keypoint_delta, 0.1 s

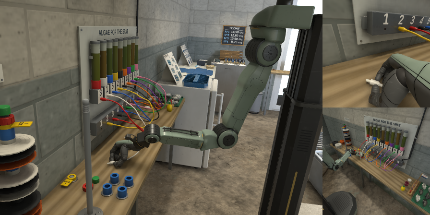R -195 652 1077, -44 86 -26, -52 0 86, 3, tips 23 38 128, 25 68 131, 8 53 89, -13 48 80. Camera 1400, 2 31 95, 100 -5 0

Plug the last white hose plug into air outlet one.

R500503500498500505503500497t500508497i501492496m500500496r500500496
